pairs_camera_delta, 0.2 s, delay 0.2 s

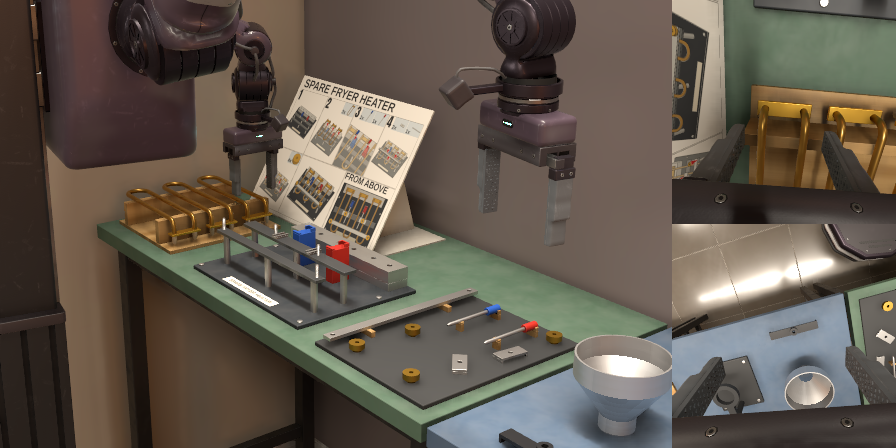R 200 -8 1129, -1 94 33, -45 -30 84, 110. L -163 -76 2070, -1 94 33, -80 19 -56, 70. Base. Camera 702, 0 -94 -33

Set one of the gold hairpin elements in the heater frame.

R: position x=+0 y=+0 z=+0 | L: position x=+1 y=+32 z=+10 | base forward=+0 left=+0 turn_left=+0.0
